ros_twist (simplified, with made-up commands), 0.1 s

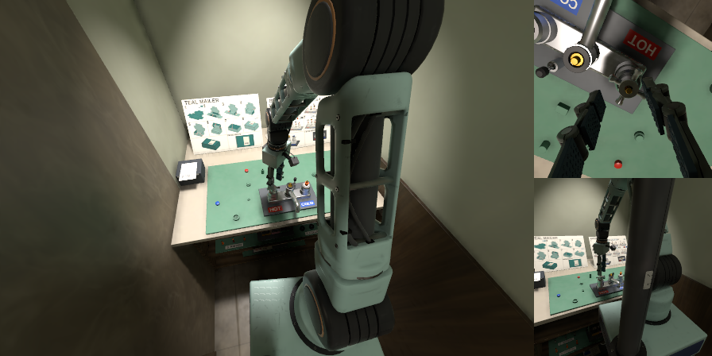R 465 60 155, 1 0 -100, -78 63 -1, 48. Base. Camera -3 130 712, 66 -5 -75, -8 -100 0

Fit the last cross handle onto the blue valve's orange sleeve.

twist: {linear: {x: 0.095, y: -0.201, z: 0.009}, angular: {x: 0.00, y: 0.00, z: 0.00}}
gripper: {position: 0.048}
cmd_vel: {linear: {x: 0.000, y: 0.000}, angular: {z: 0.00}}
